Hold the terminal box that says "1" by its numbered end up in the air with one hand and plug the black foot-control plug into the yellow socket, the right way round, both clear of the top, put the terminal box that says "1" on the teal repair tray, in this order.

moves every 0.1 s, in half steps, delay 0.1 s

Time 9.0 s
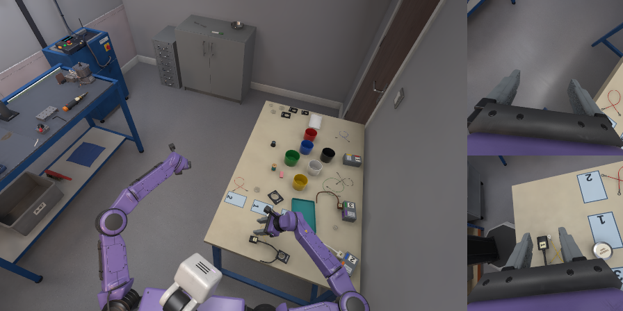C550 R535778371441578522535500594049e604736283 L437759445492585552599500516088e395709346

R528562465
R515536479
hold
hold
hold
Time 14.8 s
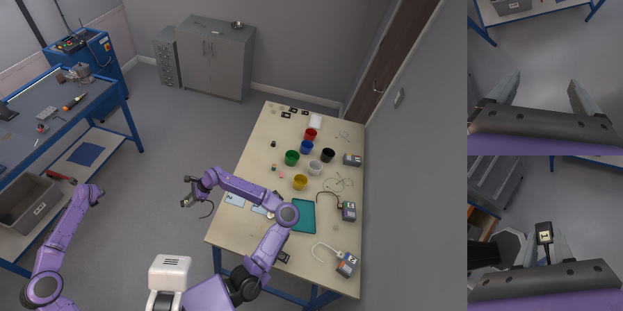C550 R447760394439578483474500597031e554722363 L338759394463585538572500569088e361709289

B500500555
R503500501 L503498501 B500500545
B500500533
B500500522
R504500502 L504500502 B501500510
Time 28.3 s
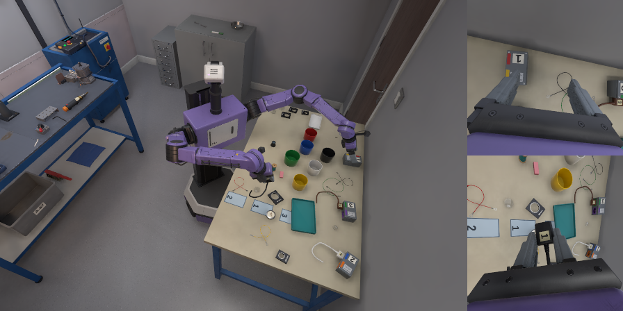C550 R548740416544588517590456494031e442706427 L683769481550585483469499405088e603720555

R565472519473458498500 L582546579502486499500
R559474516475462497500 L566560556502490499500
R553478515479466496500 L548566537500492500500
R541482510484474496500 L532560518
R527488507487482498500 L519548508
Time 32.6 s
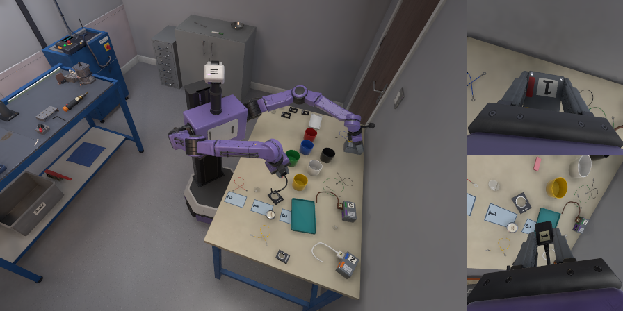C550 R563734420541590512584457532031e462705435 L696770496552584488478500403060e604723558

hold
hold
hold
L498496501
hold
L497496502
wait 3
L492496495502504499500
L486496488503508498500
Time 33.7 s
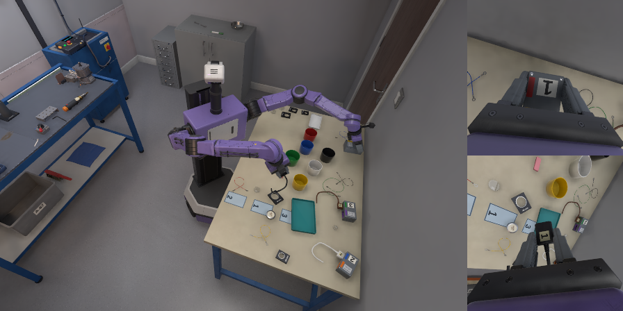C550 R563734420541590512584457532031e462705435 L695770496552584488478500403060e604723558

L471494475505516492500
L458494465505524490500
L442492453508534486500
L431490443510540485500
L423490439510544482500
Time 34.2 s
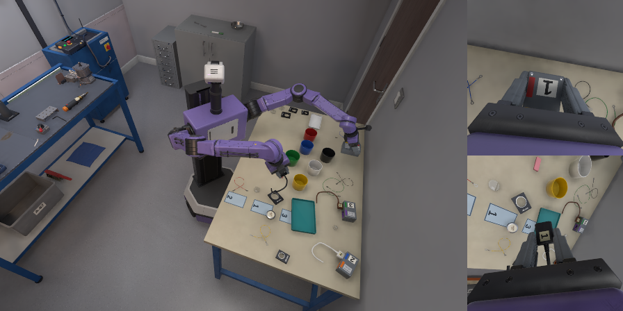C550 R563734420541590512584457532031e462705435 L689769490555582484465506407060e603723562

L420490436512546481500
L419490435512546481500
L419490435512546481500
L419490435512546481500
L415490437512546481500
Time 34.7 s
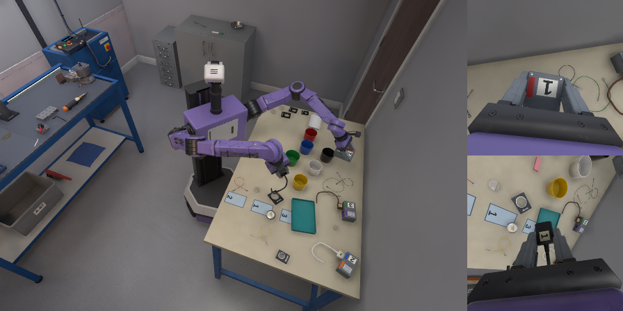C550 R563734420541590512584457532031e462705435 L674767478559576473440519422060e602723567

L415490439512546481500
L409490442512546481500
L409490445512546481500
L405490447512546481500e500508507
L405490447512548481500
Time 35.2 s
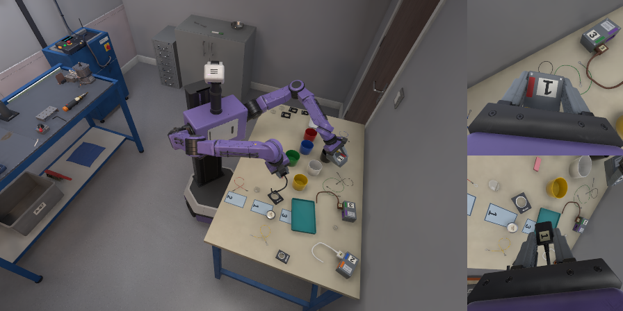C550 R563734420541590512584457532031e462705435 L657766466558571461423533446060e601722568

L405490450512546481500
L405492450511546479500
L403490451511546479500
L400492450512546481500
L399492453512548481500
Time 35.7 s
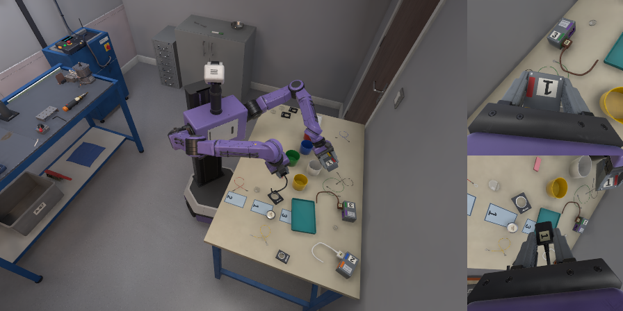C550 R563734420541590512584457532031e462706436 L639764457554567448416548474060e601721568

L398492454512548481500
L395492458512548481500
L393492462512546481500
L390492464511546479500
L388492465511546479500
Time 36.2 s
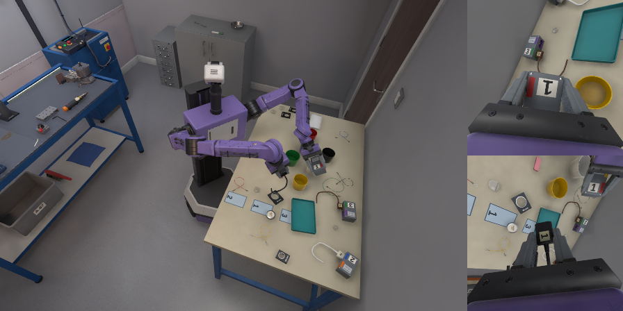C550 R563734420541590512584457532031e462706436 L619763448544565438420559505060e600717565

L389492466513546478500
L389494466514546480500
L389492466512546481500
R495500499 L387494468512546481500
R491500496 L386492470512548481500
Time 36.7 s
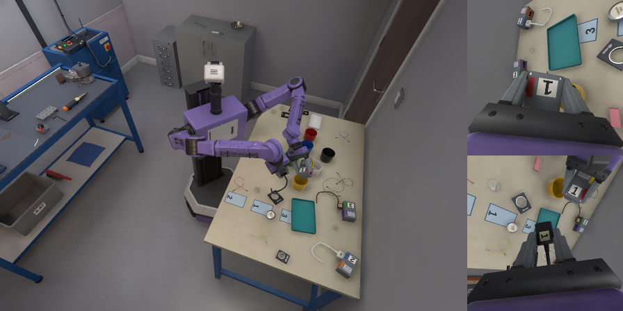C550 R563734420541590512584457532031e462706436 L597762441533565432434568532060e598710560

R483500494500498500500 L384494474512548481500
R476500491e477490493 L381492476512546481500
R468502486 L377494478511546479500
R463504485 L375494482511546479500
R458508485501500502500 L376494484511546479500
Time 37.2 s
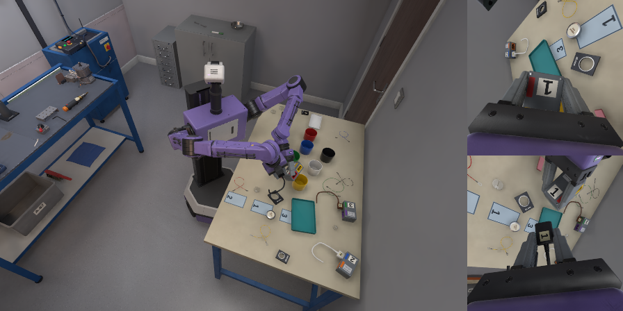C550 R560735418541590513584457533031e459705434 L575761436520567429457572555060e594703552

R459512490 L376494484512546481500
R462514495 L376494484514548480500
R466516502 L379494484512546481500
R474516507 L387494486510542482500
R482516509 L399494488510538485500
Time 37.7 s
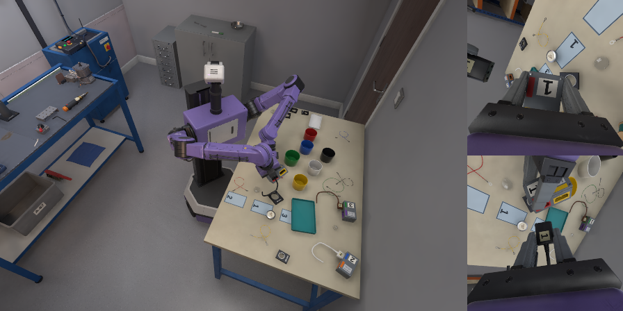C550 R552737417541590513584457532031e451704431 L551760433507571430487570570060e587696542

R490516511 L422496491506530487500
R497514514 L445498494507522491500
R498510513 L470498497
R499508510 L486496499501506497500
hold
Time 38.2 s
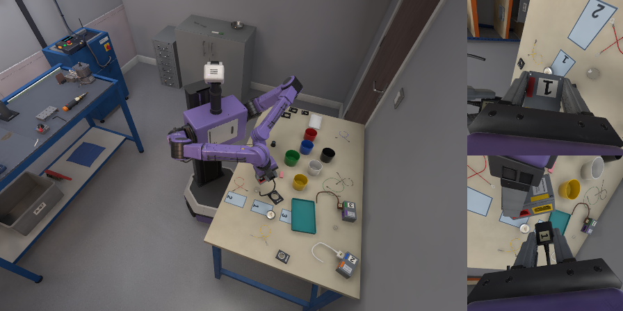C550 R551740419541590513584457532031e448704430 L538760432501574433504567574060e583694535

L498498501
R501500502
hold
hold
hold
hold
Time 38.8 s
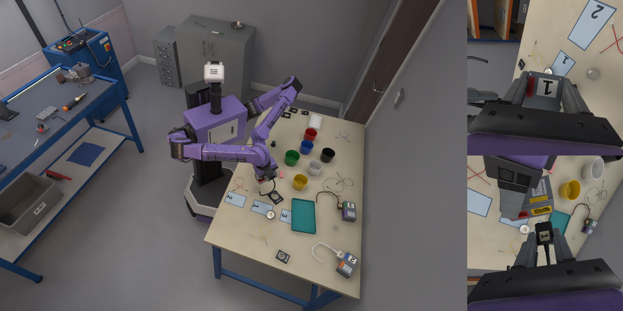C550 R551741419541590513584457532031e447704430 L538760432501574432504568574060e582693535

hold
R500506507500498500500
R502512515501496502500
R502518522
R503520524
R501518521
R499516517
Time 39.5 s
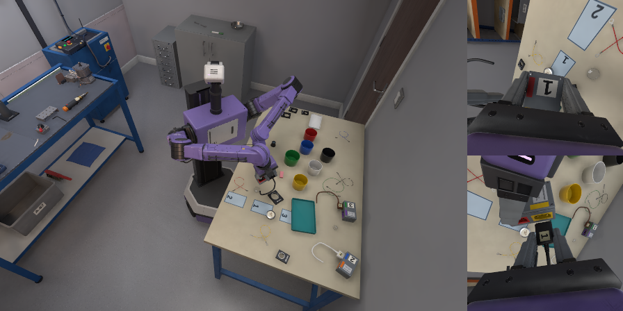C550 R551743422540591514584458534031e448705429 L538760432501574432504568574060e582693535

R498512513
R500510512
R501508509
R501506509 L500498500
R499508510 L499496498501502497500
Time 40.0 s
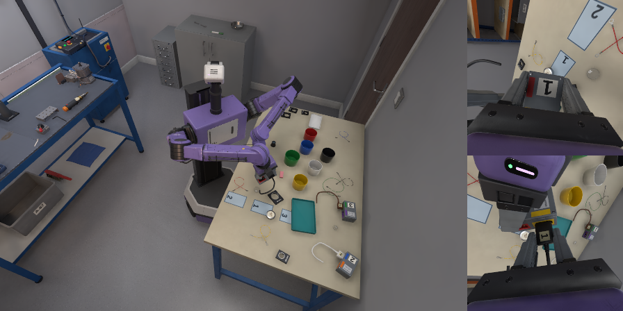C550 R551745425540591514584458534031e447705429 L538760432501574432504567574060e582693535

R500510512 L500494496500502496500
R498510513 L499492494499504494500
R499512514503498501500 L499488491
R500514519 L499486491498506492500
R501518521 L500484488498508492500
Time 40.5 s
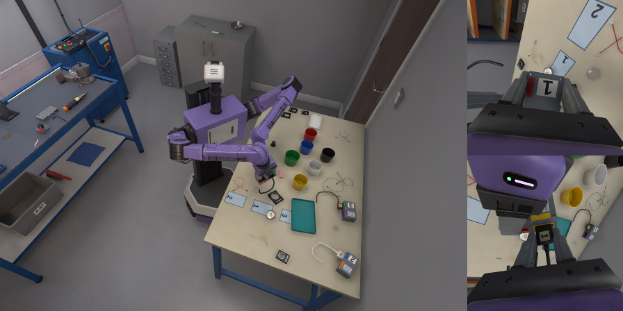C550 R551746426541590513584457534031e446705429 L538760431501574433504567574060e582693534

R500520523
R500520523505498504500 L499482487
R498520524
L502482487495508491500
hold
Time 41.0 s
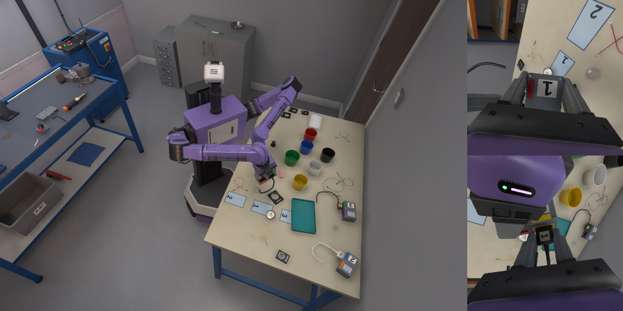C550 R552747427541590513584457534031e446705428 L537760431501575434505566575062e582693534

hold
L503484486496508493500
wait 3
R496516521503496510500 L504482488
R496516521502494515500 L506482487496506493500
R496518521500492519500 L507480489495506491500
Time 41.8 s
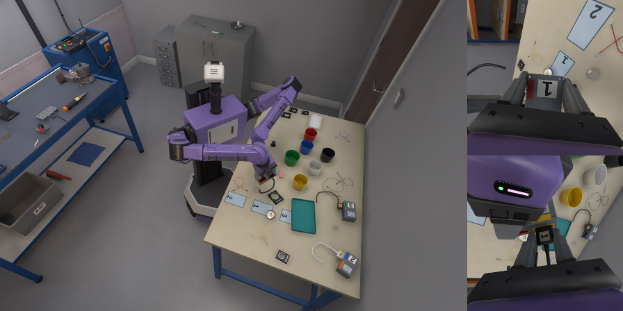C550 R552747427541590512584457534031e446705428 L537760431501575433506566574062e582693534

R494520520499492522500 L509480488
R494520520500494519500
R492520519 L509482488
R492520519
R491522520 L509480488
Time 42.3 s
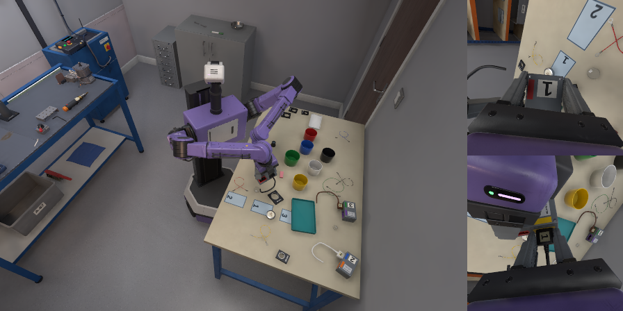C550 R552747427534593510586464537031e450704431 L537759431501574433506567574062e582693534

hold
hold
R492520519
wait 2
R495516515504496507500 L507484489496504493500
R495510510502498503500 L505490492497502495500
R496506505501498502500 L502494496498502497500
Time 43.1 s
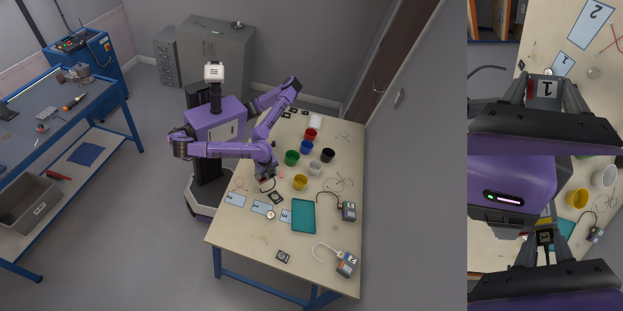C550 R552748428534593510586465537031e450704431 L537759431501575433506567574062e582693534

R497500502500500500500 L500498500501500497500
R497498499 L499498503
R499496498 L499500503500500500500
hold
hold
